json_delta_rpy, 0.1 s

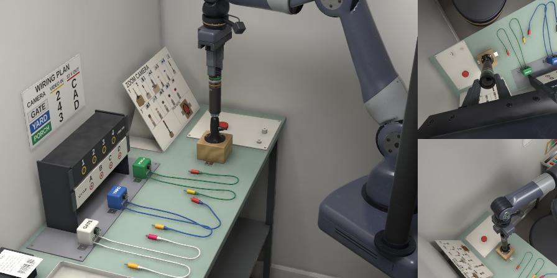R 563 180 269, 1 0 -100, -44 90 0, 34. Camera -671 1115 912, 70 -52 -49, -60 -80 0

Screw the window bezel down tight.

{"arm": {"rotation": {"roll": 0.0, "pitch": 0.1, "yaw": -12.5}, "grip": 0.27}}
